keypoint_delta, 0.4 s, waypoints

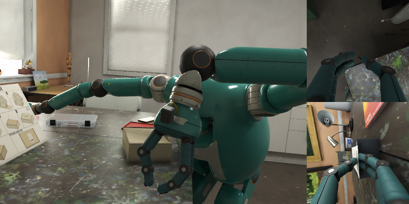R -752 320 1376, -94 26 22, 27 96 1, 0, tips 0 -9 146, 12 7 147, -12 7 147. L 22 213 445, -27 93 -25, -87 -13 47, 14, tips 0 16 145, 12 -15 146, -12 -15 147. Base. Camera 1144, 1 15 99, 100 -6 0

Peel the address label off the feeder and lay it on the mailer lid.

R505496499t500512494i500491495m500491496 L500500500496499502504501498t500500500i500500500m500500500 B500500500
